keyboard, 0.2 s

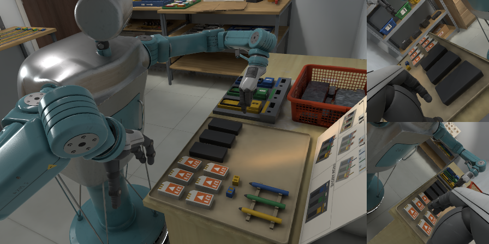R -132 365 389, -1 100 0, 33 1 95, 96, tips 15 -12 123, 21 106 124, 4 106 125. L 174 488 836, 0 100 0, 47 0 89, 18, tips 15 -24 124, 15 -71 126, 7 -44 74. Base. Camera 1317, -5 54 84, 100 9 0

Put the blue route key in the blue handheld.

L> a15 s45 x1
